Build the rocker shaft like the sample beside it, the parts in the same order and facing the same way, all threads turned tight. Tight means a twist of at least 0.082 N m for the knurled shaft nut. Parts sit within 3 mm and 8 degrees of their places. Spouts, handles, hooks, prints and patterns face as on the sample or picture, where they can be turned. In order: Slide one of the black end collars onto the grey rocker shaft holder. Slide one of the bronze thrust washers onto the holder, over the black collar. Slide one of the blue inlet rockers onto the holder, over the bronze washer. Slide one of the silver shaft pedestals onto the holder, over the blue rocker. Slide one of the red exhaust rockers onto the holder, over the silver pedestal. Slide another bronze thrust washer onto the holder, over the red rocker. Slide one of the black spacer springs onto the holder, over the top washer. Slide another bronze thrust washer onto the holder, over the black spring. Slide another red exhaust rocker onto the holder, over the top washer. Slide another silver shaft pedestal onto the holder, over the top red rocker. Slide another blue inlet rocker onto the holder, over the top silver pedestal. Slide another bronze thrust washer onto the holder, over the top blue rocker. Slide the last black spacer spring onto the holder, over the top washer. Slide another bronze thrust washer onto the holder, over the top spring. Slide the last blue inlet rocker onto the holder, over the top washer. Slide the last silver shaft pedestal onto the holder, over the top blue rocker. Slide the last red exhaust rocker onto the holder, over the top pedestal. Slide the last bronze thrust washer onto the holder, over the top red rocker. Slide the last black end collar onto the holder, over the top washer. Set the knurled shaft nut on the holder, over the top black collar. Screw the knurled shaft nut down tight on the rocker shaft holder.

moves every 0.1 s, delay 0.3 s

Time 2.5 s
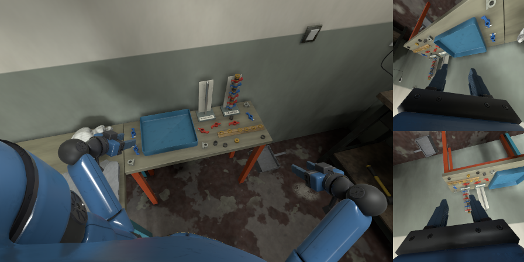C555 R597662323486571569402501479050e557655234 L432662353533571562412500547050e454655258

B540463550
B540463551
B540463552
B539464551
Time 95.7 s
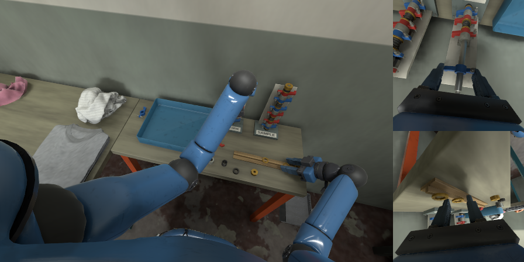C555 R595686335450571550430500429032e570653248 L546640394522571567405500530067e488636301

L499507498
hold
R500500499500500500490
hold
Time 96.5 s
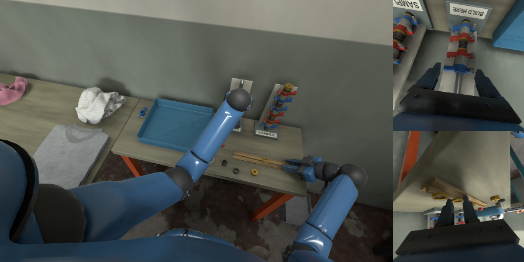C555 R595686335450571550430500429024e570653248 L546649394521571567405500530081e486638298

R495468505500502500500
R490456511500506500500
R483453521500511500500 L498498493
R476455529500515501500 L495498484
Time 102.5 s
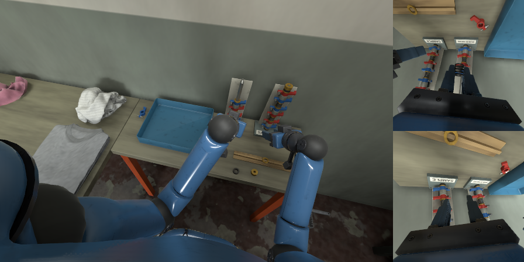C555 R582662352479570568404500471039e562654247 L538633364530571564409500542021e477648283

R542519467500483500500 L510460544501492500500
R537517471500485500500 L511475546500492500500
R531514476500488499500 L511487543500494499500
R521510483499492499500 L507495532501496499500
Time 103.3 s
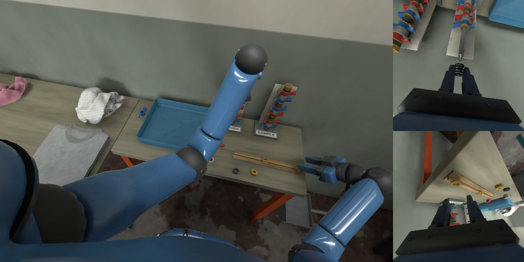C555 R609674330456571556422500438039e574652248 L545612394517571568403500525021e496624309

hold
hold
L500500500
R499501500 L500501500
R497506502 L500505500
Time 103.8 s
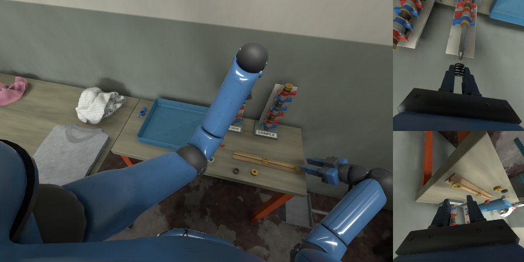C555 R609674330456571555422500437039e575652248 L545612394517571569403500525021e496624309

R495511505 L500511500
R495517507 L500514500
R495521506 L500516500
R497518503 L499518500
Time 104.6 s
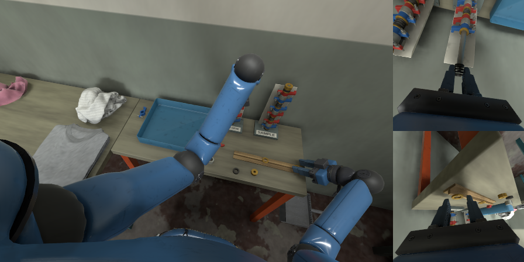C555 R607685333456570555422500437039e573652248 L545622394517571569403500525021e493629306

R500500500 L500535500
L500525500
L500514500500500500515
L500507500
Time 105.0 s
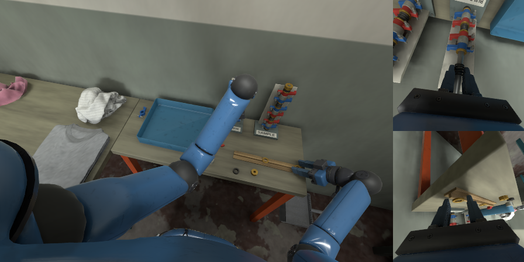C555 R607686333456570555422500437034e573652248 L546639394517571569403500525021e489635301

hold
hold
R500499499500500500490
R500492499
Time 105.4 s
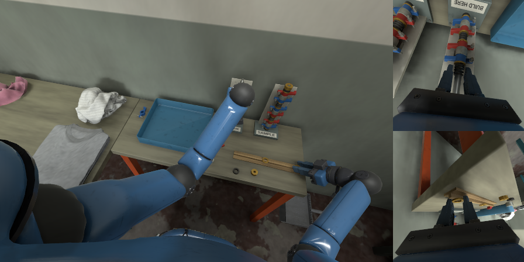C555 R607686333455570555422500437024e573652248 L546643394517571569403500525036e488636300

R499483501
R496470504500502500500 L499499499
R491460509500504500500 L499499498
R482458518500508500500 L498498492
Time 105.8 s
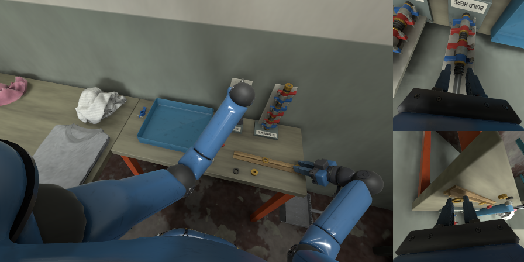C555 R606681333456571555422500438024e573652248 L546643394517571569403500525036e488636300

R473459527500511500500 L495497484
R469460530500513500500 L488497475499498500500
R469461531500514500500 L480498472497496501540
R469461531501514500500 L467504482494491501540
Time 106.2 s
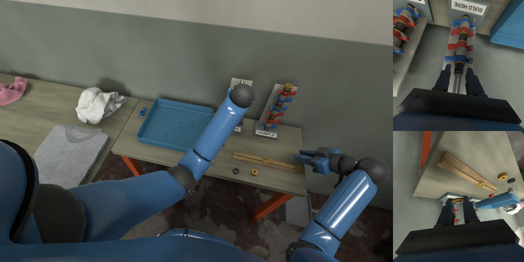C555 R599664341463571560415500447024e571652250 L544642390517571569403500525036e486638298

R469461531501514501500 L453510493492486501540
R469462531500513501500 L444513499490484501540
R469462532500513500500 L440514500489482501540
R469462532500514500500 L440514500488481500534
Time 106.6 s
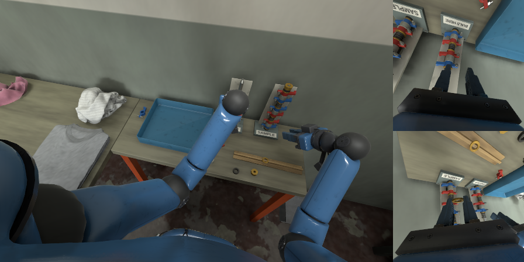C555 R583645357478571567405500469024e569651258 L527645383506577563400500509040e481642294

R469461531500514500500 L440514500488481499500
R469462531501514500500 L439514502489481498500
R468464532501514500500 L440515504489482498500
R465470534500514500500 L442517509489482497500
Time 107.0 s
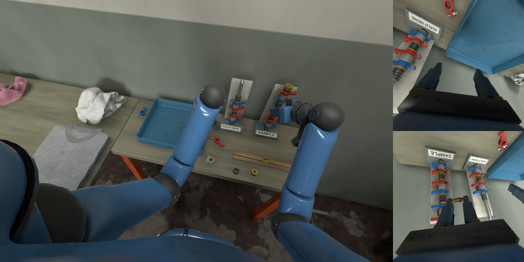C555 R571630369491571570401500487024e564645274 L504650382492586550401501484081e474644296

R463477535500515500500 L444518514490481496500
R465486533500514500500 L446520519490481495500
R470493529501512500500 L448521524490482495500
R479497520501508500500 L449522526491482494500
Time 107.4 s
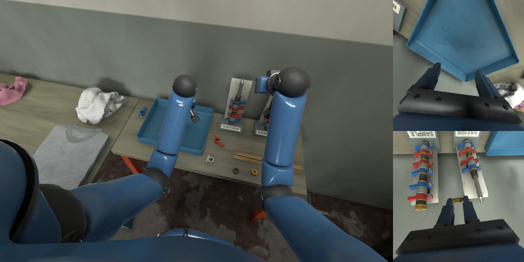C555 R554616387509571570401500513024e554634290 L474659388485594529412500453081e465643302

R488499512500505500500 L450521527492482493500
R495500505 L451521527493482493500
L451521527493482493500
L455519524494484493500
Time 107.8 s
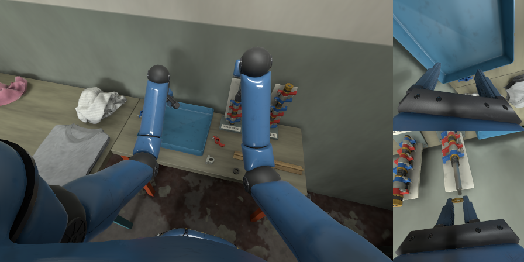C555 R546614395517571568403500525024e545628297 L451669400489599511429500430081e455636315

L462516521496487493500
L475511515498491495500
L486505509499494498500
L494502505500497499500
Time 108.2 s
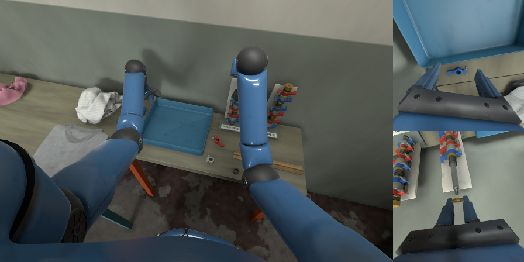C555 R546615395517571569403500524024e545628297 L433678409499600500447499415081e444621328

L498500502
L500500501
hold
hold
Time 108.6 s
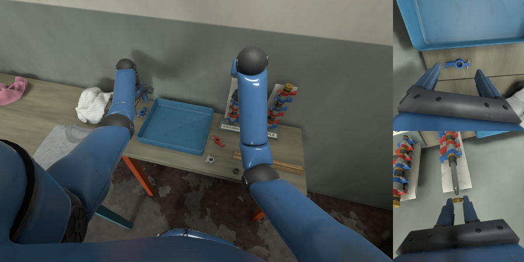C555 R546615395517571568403500524024e545628297 L430679411500600500450500413081e441616332

hold
R500505500507500499500 L500505499
R500510500513500497500 L500512499
R500511498516500496500 L500518499
R499509497516500496500 L500520500500499500500
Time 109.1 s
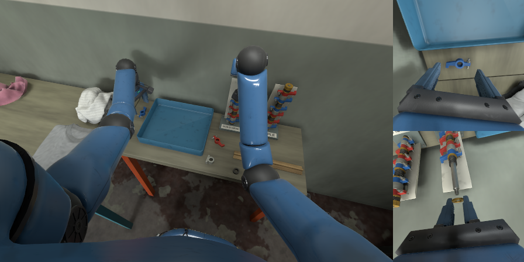C555 R546615395517570570403500524024e545630295 L430679411500600500450500413081e441616332

R500508498511500497500 L500517500
R500506499 L500511500
R500504501496500501500 L500506500
R501503503490500502500 L500503501501500500481
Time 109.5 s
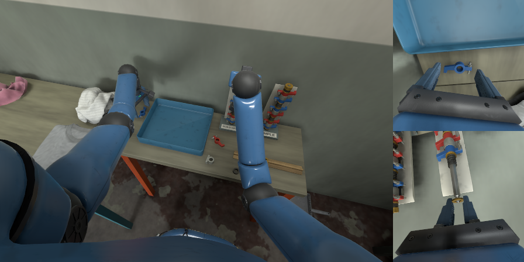C555 R546620394521551583403500524024e546639283 L430687411500600499451500413081e440614334

R501504503486500503500
R500506502484500504500
R500512501488500503500
R500519500494500502500
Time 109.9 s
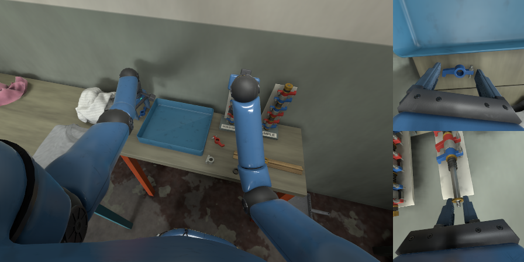C555 R546622395520559579403500524024e545636288 L430690412500600500451500413081e440613334

R500529500
R500534499 L500500499500500500494
R500528499
R500517500500500500515 L500499500
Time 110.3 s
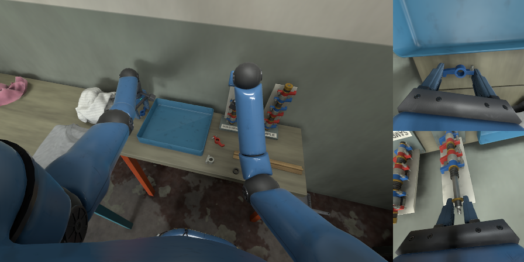C555 R546630395517570569403500524024e546635290 L430690412500600500451500413067e440613334

R500508500 L500492500
L500483500500501500500
L500477498500506500500
L499477494499514500500
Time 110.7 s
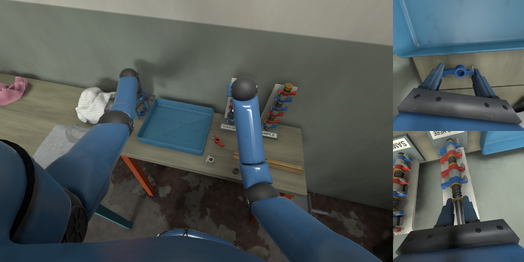C555 R546639395517570569403500524031e547637286 L430689411500600500451500413067e440614333

L497485491499526500500
L496495487500538500500
L496499485500546500500
R499499498 L495500483500549500500
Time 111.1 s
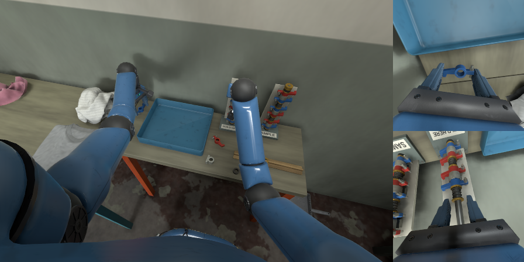C555 R546639395517570569403500524039e547638286 L429680409500600500432500427067e440619330

R498498493 L495499483500550500500
R497498485 L495499483500551500500
R493498474500498500500 L495499483500551500500
R490501465500494500510 L495500483500550501500
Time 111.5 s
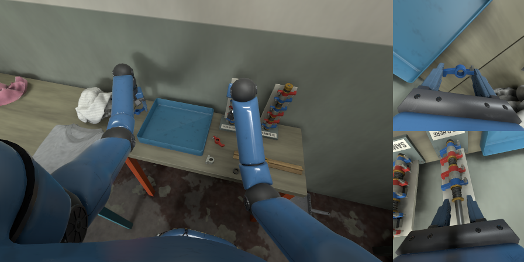C555 R545639393517570569403500524039e547638285 L427680402500600500400500492067e440627323

R487510465500486500500 L495499483500550501500
R485520469499478500500 L496499484499549500500
R484526470499473500500 L497501487499542500500
R483529469500470500500 L497505489500533500500
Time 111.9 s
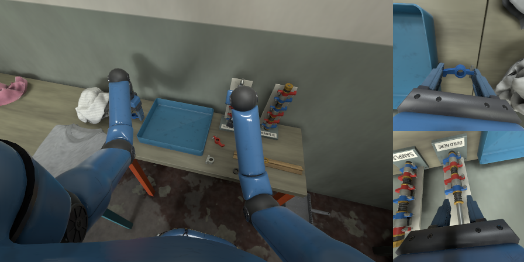C555 R541640380509570570401500513039e548645274 L425680395500600501423500564067e440633317

R481529468500469500500 L498513493500521500500
R481529468500470501500 L499521496500511500500
R482529469500470501500 L499520499
R482530468500469500500 L500515500500501500514
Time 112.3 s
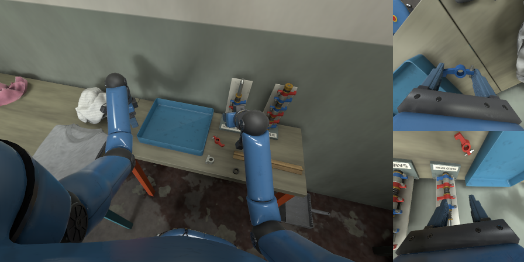C555 R534651368483571568403501475049e553652258 L423682390500600500462500593067e439636313

R481530468500469500500 L500508500
R482529469500470500500
R484525473500473500500
R487521477500478500500
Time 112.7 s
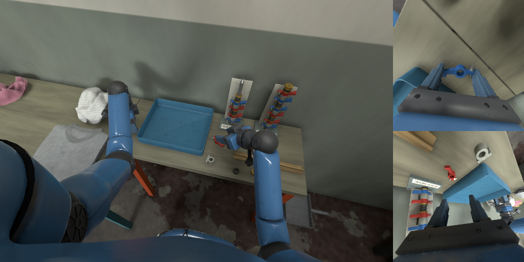C555 R526665354453571553425500434049e555654248 L423690390500600499468501595067e440637312

R491514483500484500500
R495508490499490500500
R498503496
L501499500
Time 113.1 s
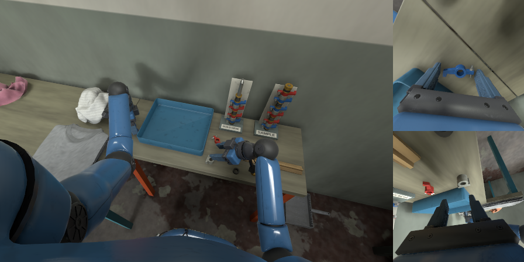C555 R519675342437570532455500411049e556654246 L423690390500600500468500595081e440637312

L500492500
R500500500 L500483500
L500479500502500497500
L499479499503500492500
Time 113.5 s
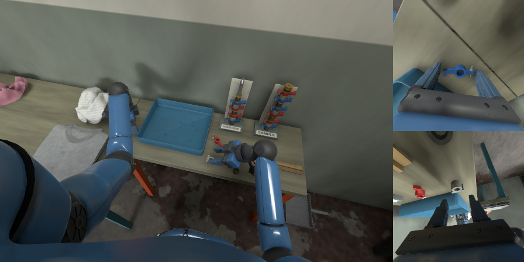C555 R518677341435571528461500408049e556654247 L423689390500600500468500595081e440637312

L497485499505500484500
L496491499508500476500
L496494499509500472500
L496494499510500471500
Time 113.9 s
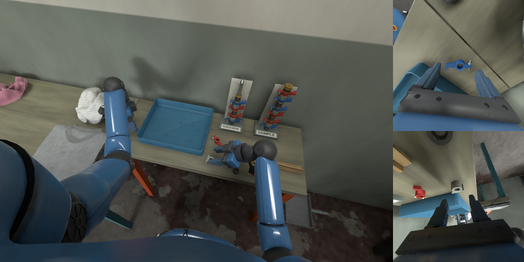C555 R518677341435571528460500408049e555654247 L423681390509600503468500595081e436637311

L497494499510500473500
L498495499508500476500
L498496499506500484500
L499498499503500491500
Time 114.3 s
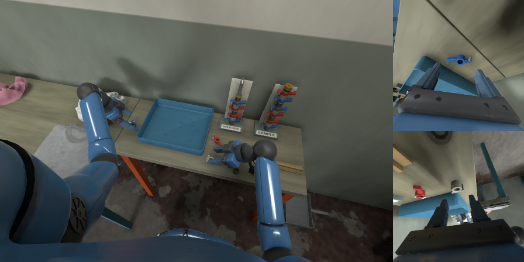C555 R518677341435571528460500408049e556654247 L422678389549586516468500595081e426637307

L500499499501500495500
hold
L500500500
hold
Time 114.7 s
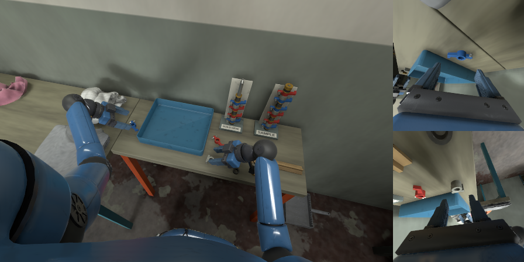C555 R518677341435571528460500408049e556654247 L421677389566571522468500595081e422636307

hold
L503506501
L507512502500499500500
L508518502
L507521502
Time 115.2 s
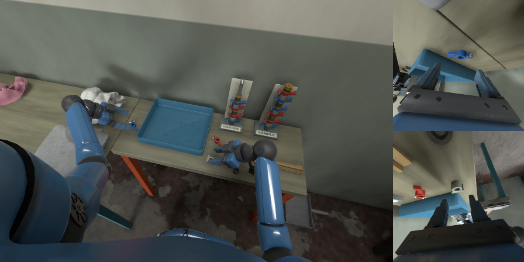C555 R518677341435571528460500408049e556654247 L421678389567571522468500595081e422636307

L504518501
L500512500
L499507500
L500503500500499500481
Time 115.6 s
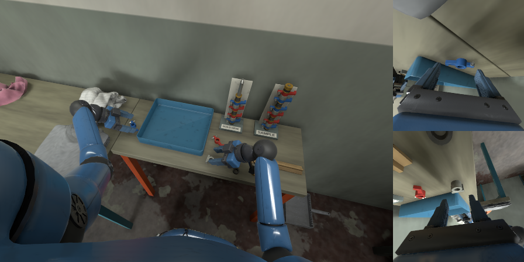C555 R518677341435571528460500408049e556654247 L424686390567571523467500595081e424636307

hold
L500500500500500500500
hold
hold
